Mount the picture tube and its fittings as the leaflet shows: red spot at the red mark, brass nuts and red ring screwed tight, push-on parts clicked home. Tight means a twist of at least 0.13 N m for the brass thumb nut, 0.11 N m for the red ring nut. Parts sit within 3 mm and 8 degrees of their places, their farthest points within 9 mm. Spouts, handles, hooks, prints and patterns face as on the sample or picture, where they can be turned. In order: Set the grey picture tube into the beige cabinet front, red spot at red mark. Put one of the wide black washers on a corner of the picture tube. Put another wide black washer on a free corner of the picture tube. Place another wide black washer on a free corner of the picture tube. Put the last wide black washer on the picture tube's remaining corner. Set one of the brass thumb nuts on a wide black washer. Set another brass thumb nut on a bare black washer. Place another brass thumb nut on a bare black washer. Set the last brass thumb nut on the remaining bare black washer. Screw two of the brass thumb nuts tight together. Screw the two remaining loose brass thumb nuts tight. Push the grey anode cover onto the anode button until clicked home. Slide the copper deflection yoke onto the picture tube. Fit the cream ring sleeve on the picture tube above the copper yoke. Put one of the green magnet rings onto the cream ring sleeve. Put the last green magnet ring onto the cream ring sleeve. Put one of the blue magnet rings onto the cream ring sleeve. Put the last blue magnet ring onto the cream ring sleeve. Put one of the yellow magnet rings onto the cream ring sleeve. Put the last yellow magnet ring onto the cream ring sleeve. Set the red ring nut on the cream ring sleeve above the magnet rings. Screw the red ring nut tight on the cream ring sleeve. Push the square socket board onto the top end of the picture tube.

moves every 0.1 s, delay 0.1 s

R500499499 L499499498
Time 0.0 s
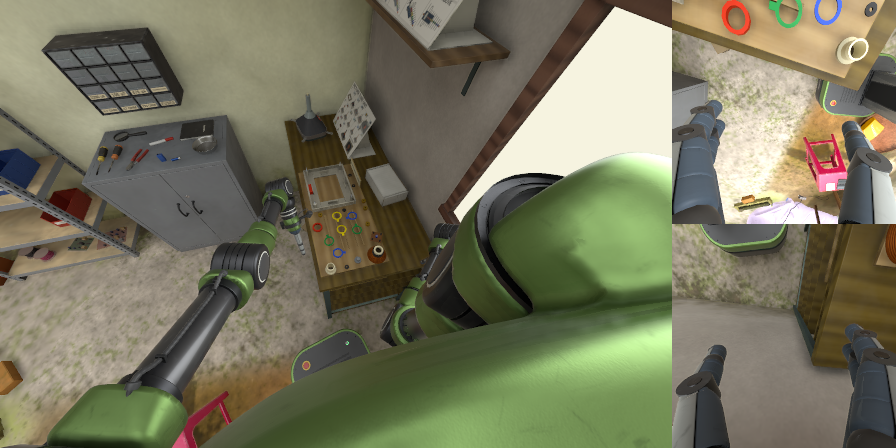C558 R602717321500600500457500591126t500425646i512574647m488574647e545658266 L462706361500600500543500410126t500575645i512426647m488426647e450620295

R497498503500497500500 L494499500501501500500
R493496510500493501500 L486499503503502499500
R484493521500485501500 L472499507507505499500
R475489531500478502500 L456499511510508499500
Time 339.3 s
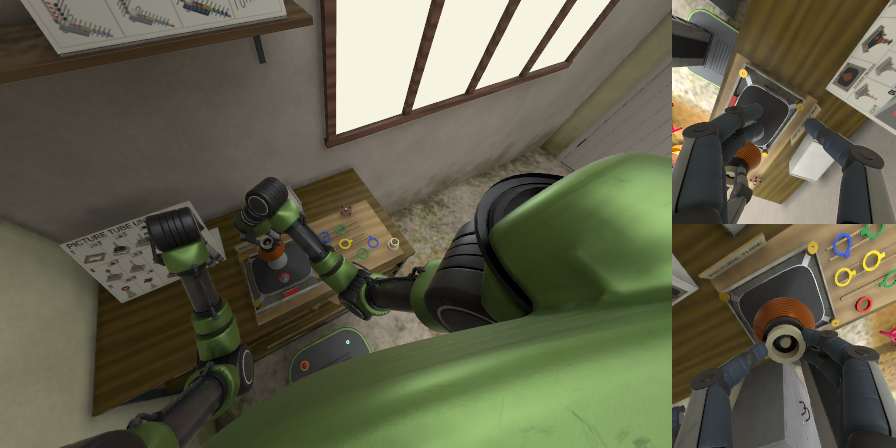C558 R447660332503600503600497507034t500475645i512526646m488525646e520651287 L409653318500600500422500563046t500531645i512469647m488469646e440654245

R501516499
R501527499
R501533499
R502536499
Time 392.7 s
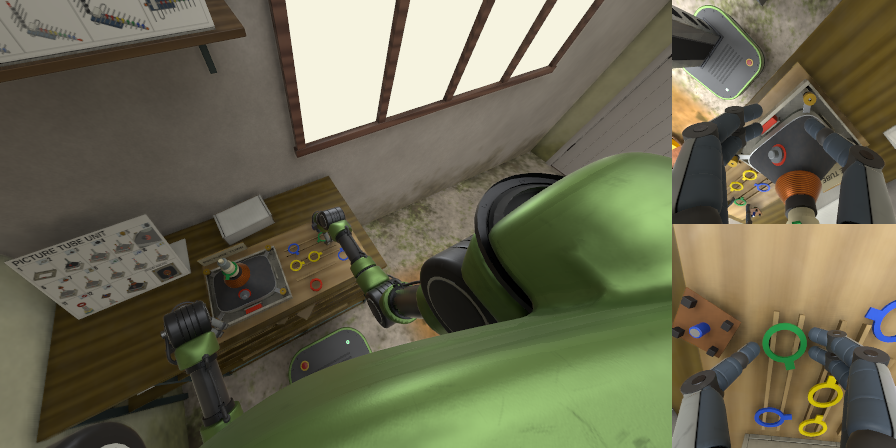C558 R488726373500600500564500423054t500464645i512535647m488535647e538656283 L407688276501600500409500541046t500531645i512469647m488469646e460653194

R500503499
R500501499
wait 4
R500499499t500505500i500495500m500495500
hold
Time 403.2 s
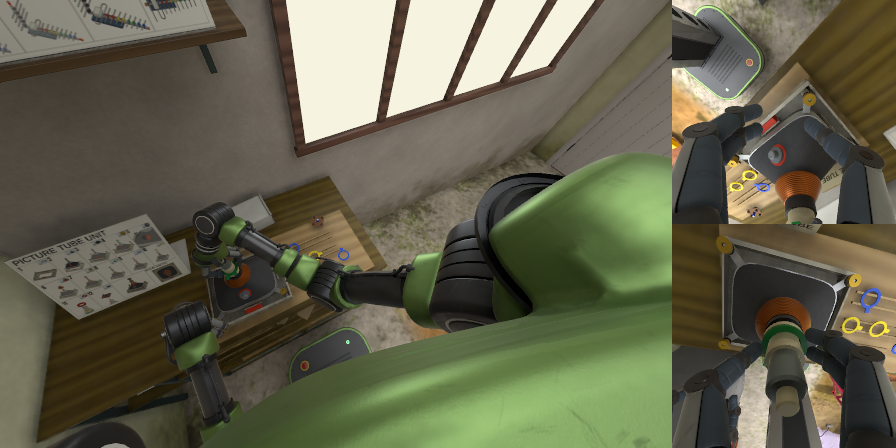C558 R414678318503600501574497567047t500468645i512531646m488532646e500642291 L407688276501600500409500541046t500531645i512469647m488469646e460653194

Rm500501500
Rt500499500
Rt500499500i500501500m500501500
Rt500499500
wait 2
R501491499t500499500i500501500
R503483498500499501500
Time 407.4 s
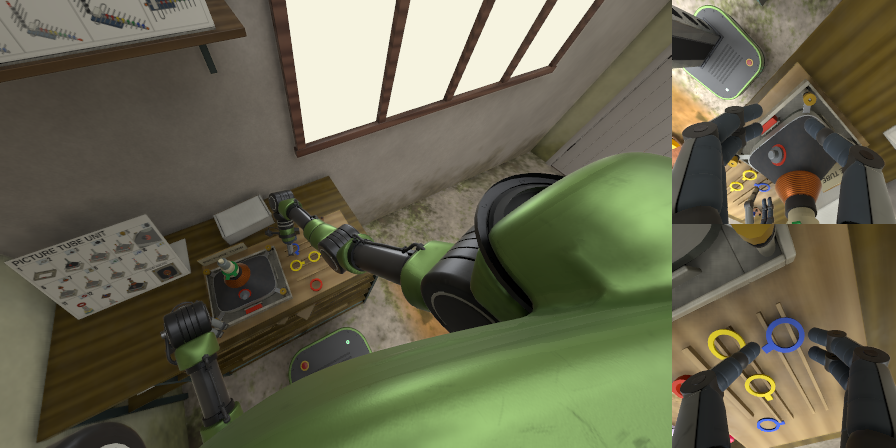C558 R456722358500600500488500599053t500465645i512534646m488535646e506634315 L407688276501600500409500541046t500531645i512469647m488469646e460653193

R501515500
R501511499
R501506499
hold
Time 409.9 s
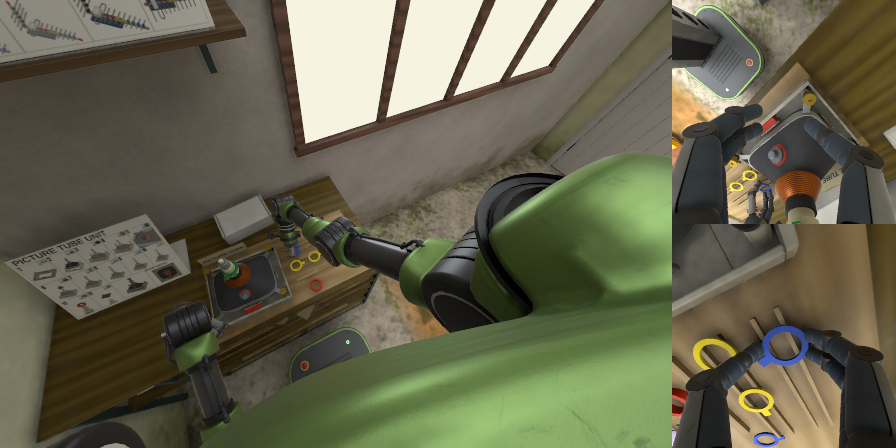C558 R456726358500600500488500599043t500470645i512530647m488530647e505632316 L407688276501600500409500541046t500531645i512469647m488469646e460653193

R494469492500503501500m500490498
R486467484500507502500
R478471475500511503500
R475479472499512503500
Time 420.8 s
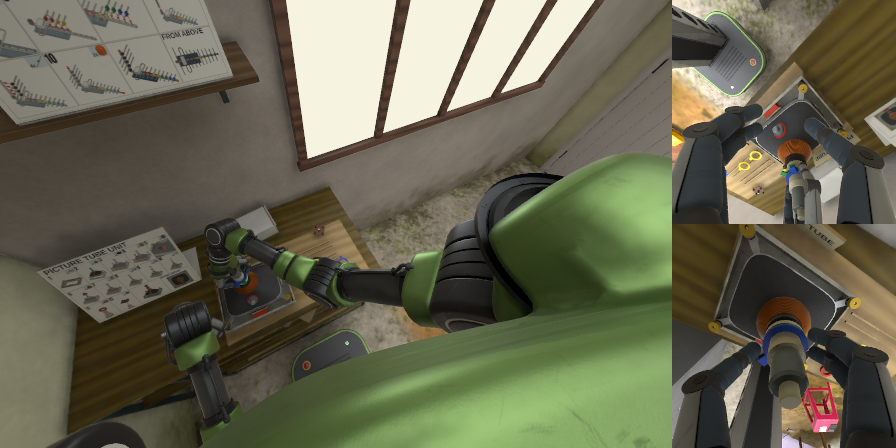C558 R413699317502600502551497586052t500465645i512534647m488534647e498640292 L407688276501600500409500541046t500531645i512469647m488469646e460653194

R528482498500502500500
R545495498500503500500
R557509498500504500500
R564520500499506500500
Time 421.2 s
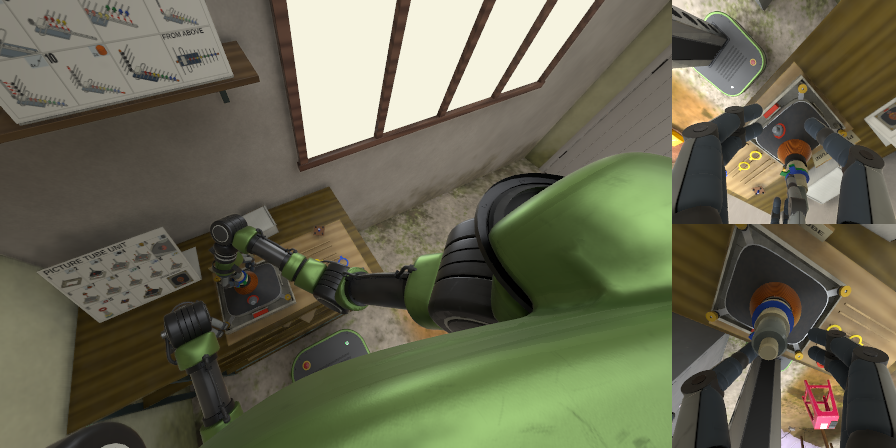C558 R422694317502600502553497585053t500465645i512534647m488534647e505644290 L407688276501600500409501541046t500531645i512469647m488469646e461653194

R566525502499507500500
R566526504499508500500
R565527506500509500500
R565527509500510500500
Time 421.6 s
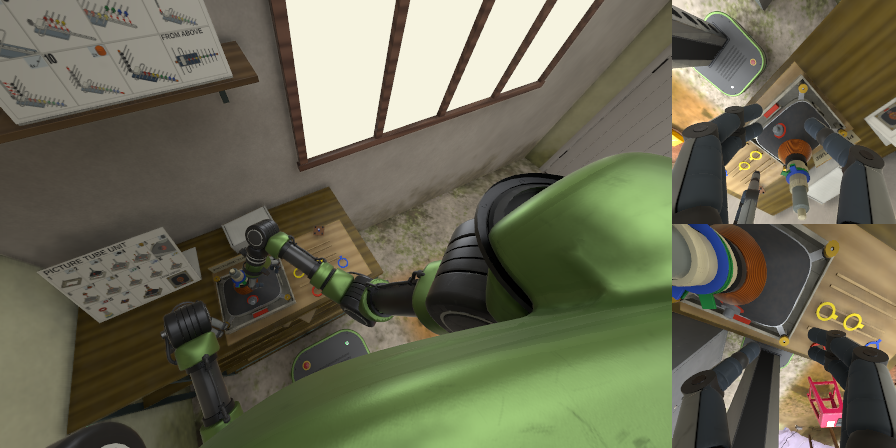C558 R442702317502600501559498581053t500465645i512534647m488534647e521653284 L407688276501600500409500541046t500531645i512469647m488469646e460653194

R564527512500511500500
R564527515500513500500
R562528518500514500500
R561528522500515500500
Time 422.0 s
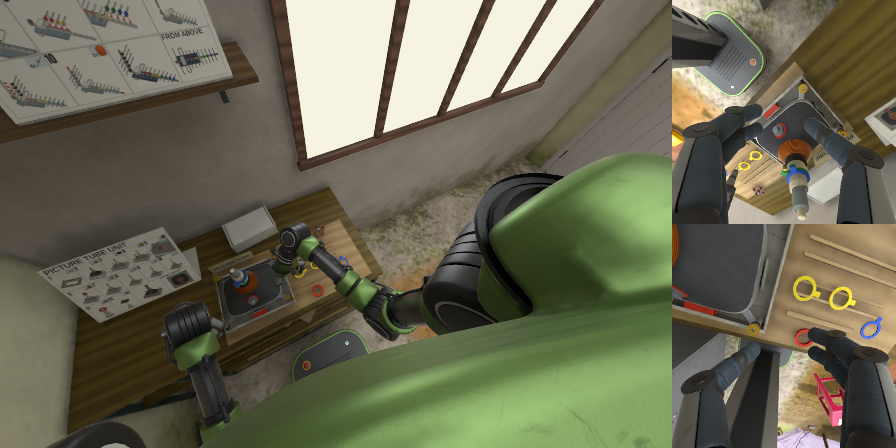C558 R463711322502600500569499572053t500464645i512534647m488534647e536657277 L407688276501600500409500541046t500531645i512469647m488469646e460653194

R559528525500516500500
R558527528500517500500
R557527531501518500500
R556527533501519500500
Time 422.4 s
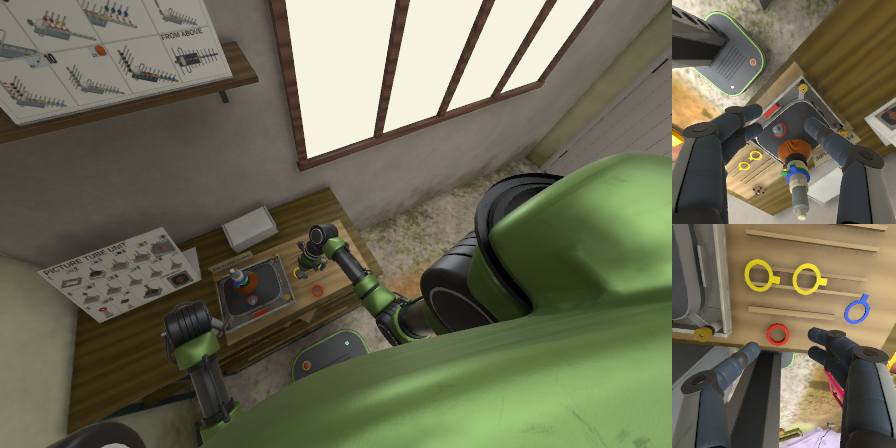C558 R481720330501600499581500559053t500464645i512534647m488534647e544658271 L407688276501600500409500541046t500531645i512469647m488469646e460653194

R554527536501519500500
R553527538501519500500
R551527539501519500500
R544530535501518500500
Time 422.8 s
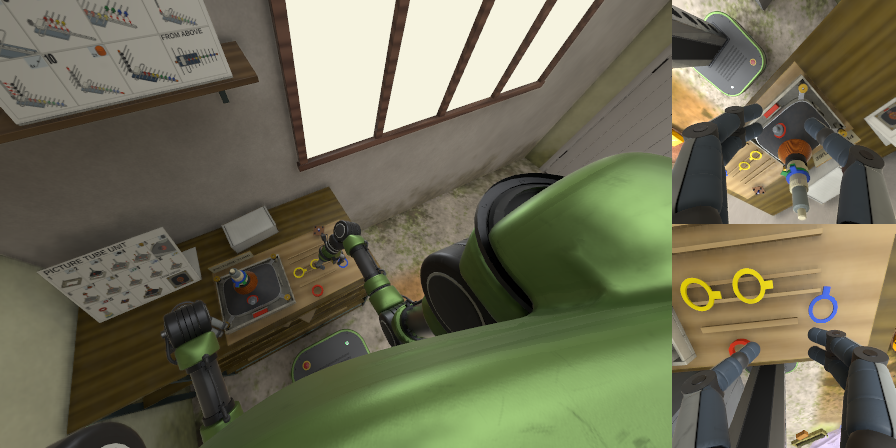C558 R501730343500600500592500538053t500464645i512534647m488534647e546658270 L407688276501600500409500541046t500531645i512469647m488469646e460653194

R536532530501515500500
R524530519
R513524510501505499500
R505516503
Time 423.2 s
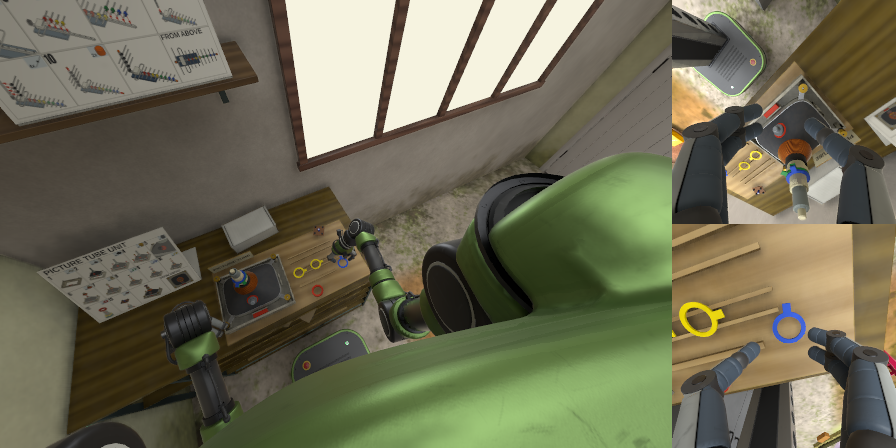C558 R510740351500600500597500526053t500464645i512534647m488534647e545657275 L407688276501600500409500541046t500531645i512469647m488469646e460653194

hold
R500503500500500500500
hold
hold
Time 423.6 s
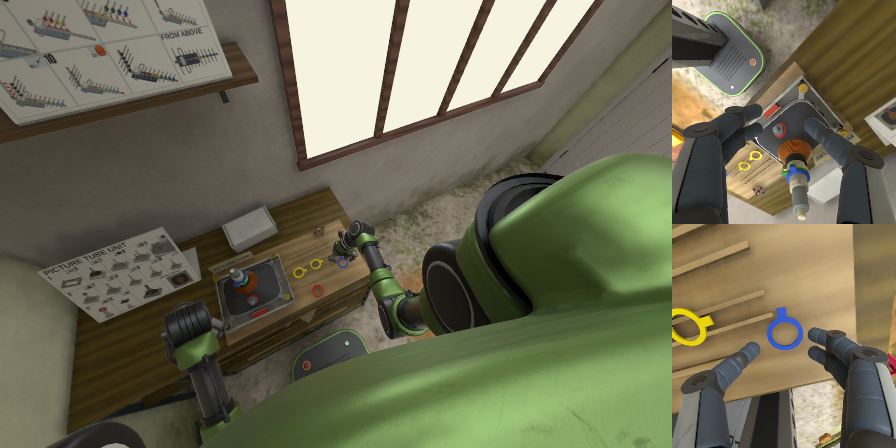C558 R511742351500600500597500525053t500464645i512534647m488534647e545657276 L407688276501600500409500541046t500531645i512469647m488469646e460653194

R501500499
hold
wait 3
R499500498
hold
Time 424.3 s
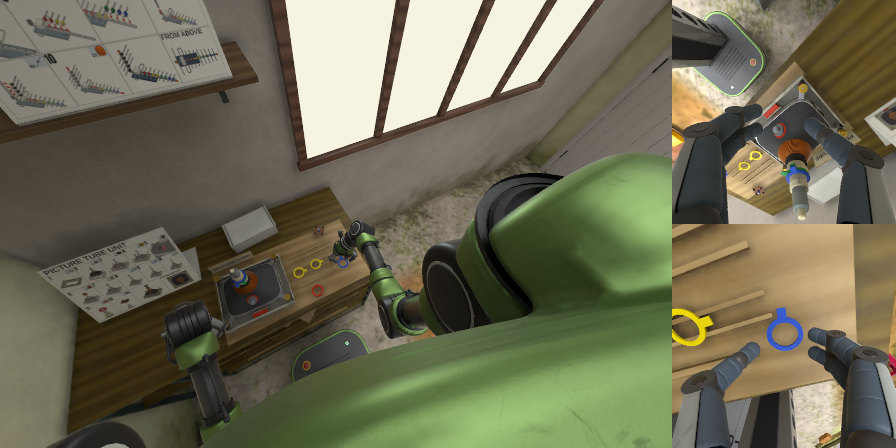C558 R511742351500600500597500525053t500464645i512534647m488534647e545657276 L407688276501600500409500541046t500531645i512469647m488469646e460653194

hold
hold
R500499499
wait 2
R502505499t500505500i500495500m500495500
R503511498
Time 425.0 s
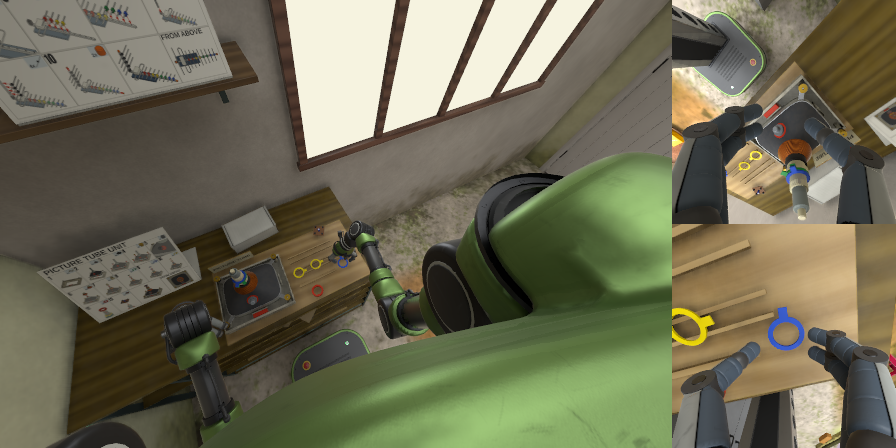C558 R510743351500600500597500525051t500465645i512533647m488534647e545657276 L407688276501600500409500541046t500531645i512469647m488469646e460653194

R503515498t500501500i500499500m500499500
R502516498t500504499i500497499m500496499
R501513499t500501500i500499500m500499500
R501510499t500505499i500496499m500496499
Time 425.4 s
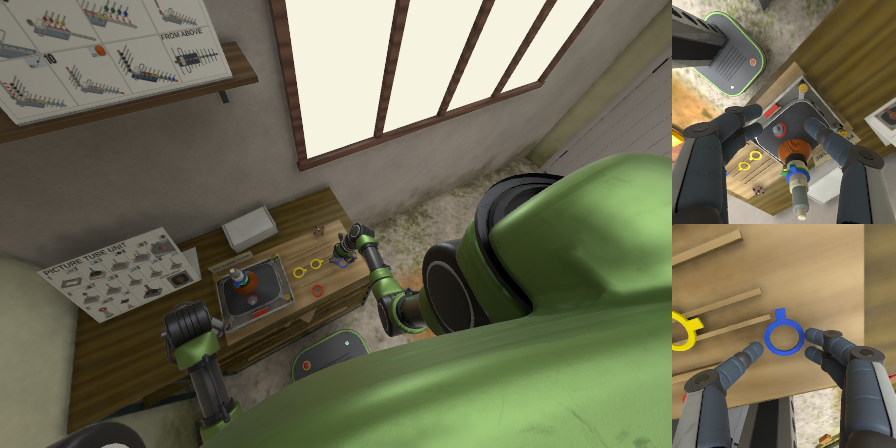C558 R511747350500600500597500525044t500469645i512530646m488530647e544657277 L407688276501600500409500541046t500531645i512469647m488469646e460653194

Rt500508499i500494499m500494499
R500503499t500500501i500500501m500499500
R500501500t500497501i500502501m500502501
Rt500495501
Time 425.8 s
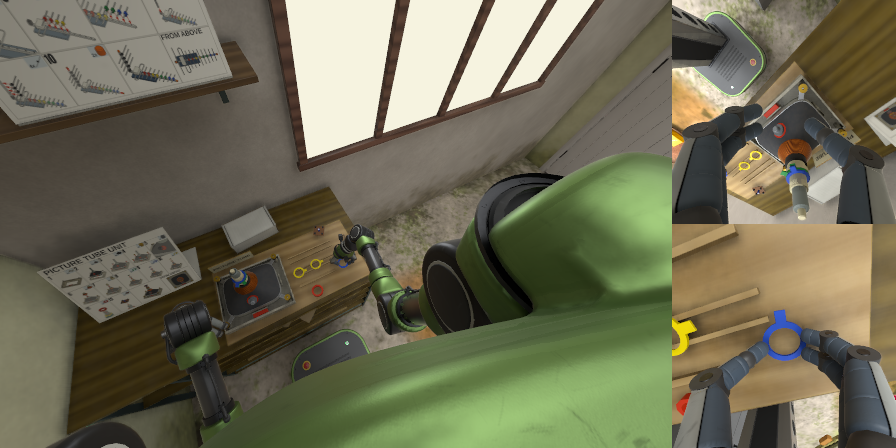C558 R511749350500600500597500525038t500473645i512528646m488527646e544657278 L407688276501600500409500541046t500531645i512469647m488469646e460653194

Rt500496500
Rt500496500i500502500m500503500
hold
hold
Rt500499501
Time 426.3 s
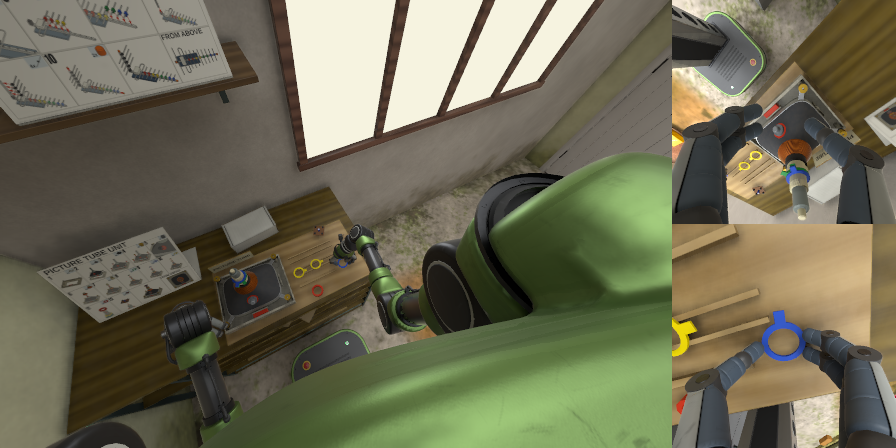C558 R511749351500600500597500525043t500469645i512528646m488529646e544657279 L407688276501600500409500541046t500531645i512469647m488469646e460653194

Ri500502501
Rm500502501
Ri500501500m500500501
Rt500505500i500495500m500495500
R501499499t500506500
Ri500495500m500494500
Rt500506500i500495500m500494500
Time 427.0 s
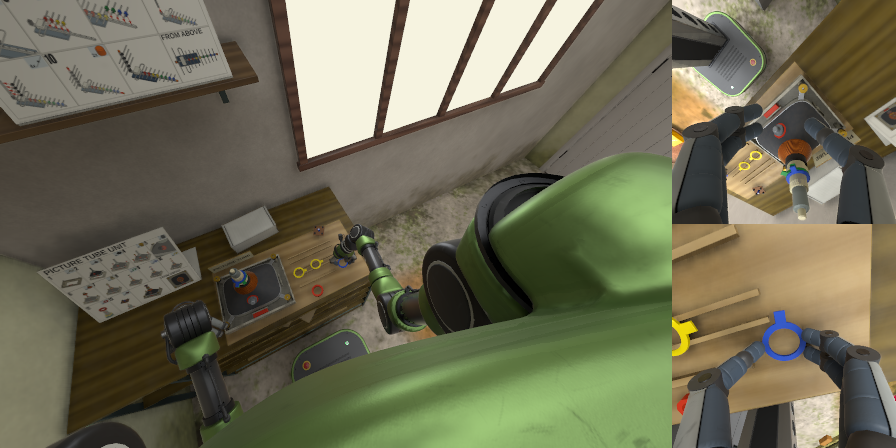C558 R511749351500600500597500525038t500472646i512526647m488527647e544657278 L407688276501600500409500541046t500531645i512469647m488469646e460653194

Rt500506500i500494500m500494500
Rt500507499m500494499
Rt500504500i500500499m500494500
Rt500506498i500496499m500496499
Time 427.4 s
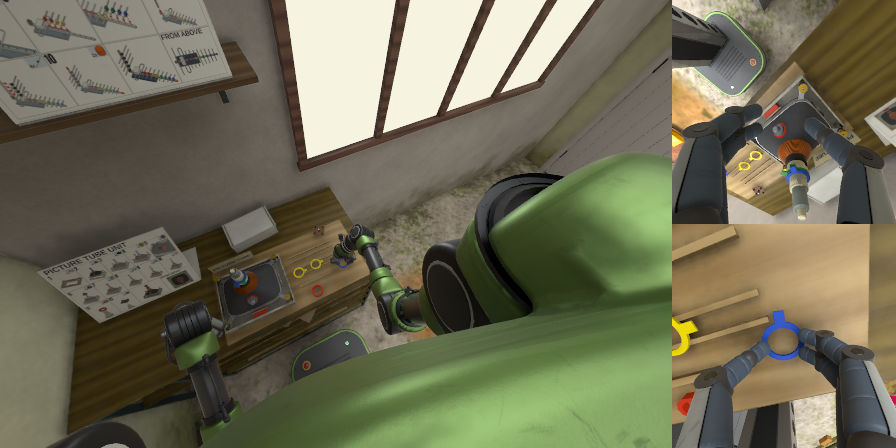C558 R511749351500600500597500525031t500476646i512523647m488523647e544657278 L407688276501600500409500541046t500531645i512469647m488469646e460653194

R500500499t500510497i500493498m500493498
R500495499t500513495i500490497m500490496
R500489499500501500500
R499481499500502500500m500490497
R498477499500505500500
R493476501500514500500
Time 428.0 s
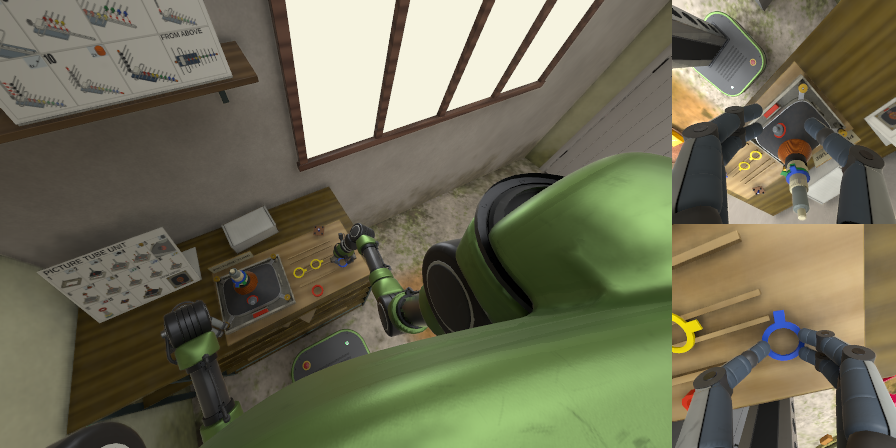C558 R511745351500600500597500524031t500476646i512524647m488524647e545657276 L407688276501600500409500541046t500531645i512469647m488469646e460653194

R488479504500525500500
R483484506501533500500
R481489507501538500500
R480492507501540501500
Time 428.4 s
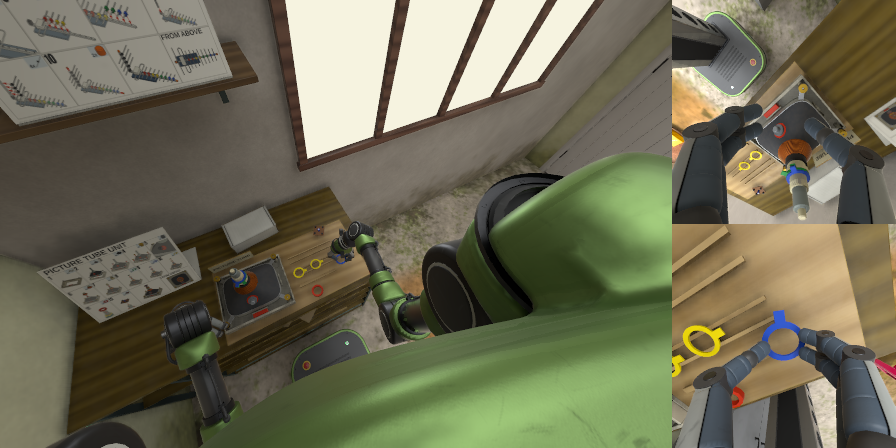C558 R508739352501600500600499503031t500476646i512524647m488524647e545657273 L407688276501600500409500541046t500531645i512469647m488469646e460653194

R480493507500540501500
R480494506500538501500
R482496506501535501500
R484502506501532501500
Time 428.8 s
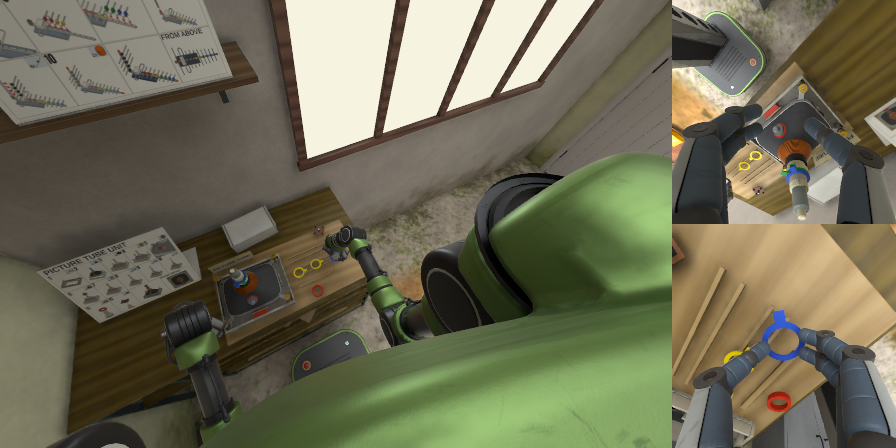C558 R501737355501600499590499456031t500476646i512524647m488524647e546658269 L407688276501600500409500541046t500531645i512469647m488469646e460653194

R486510505501527500500
R490515503500519500500
R494516501
R498513500
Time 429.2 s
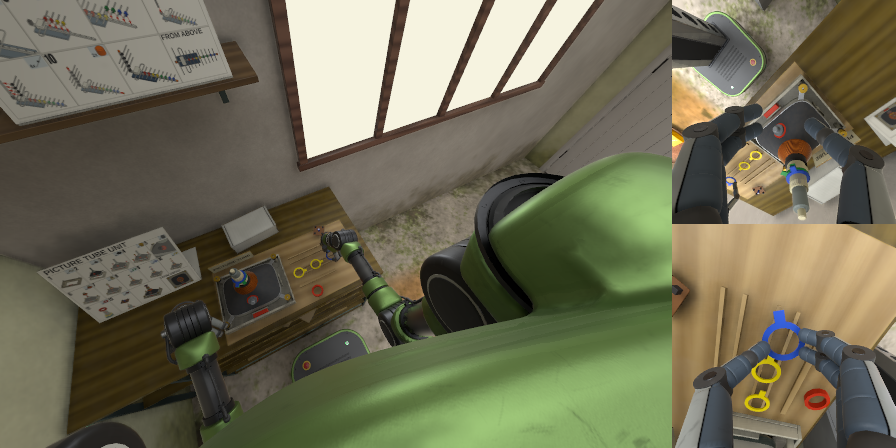C558 R497740357500600500574499432031t500476646i512524647m488524647e545658271 L407688276501600500409500541046t500531645i512469647m488469646e460653194

R500508499
hold
R501501499501500501500
hold
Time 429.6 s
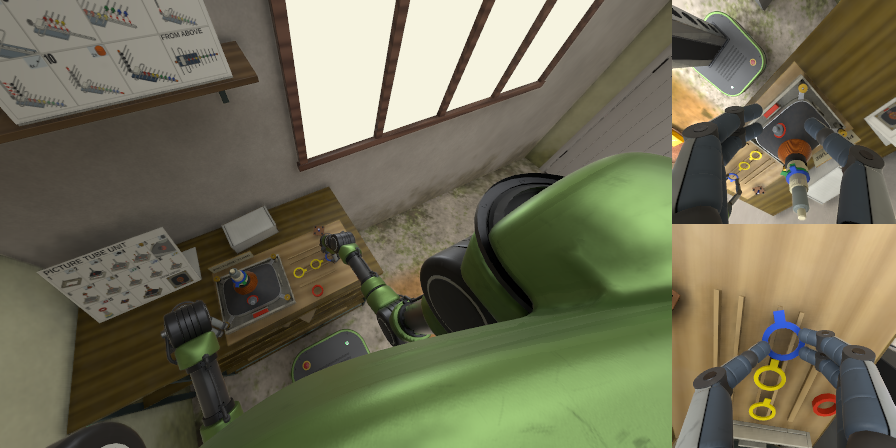C558 R496743357500600500572499431031t500476646i512524647m488524647e545658272 L407688276501600500409500541046t500531645i512469647m488469646e460653194

hold
hold
R501492499
R501486499
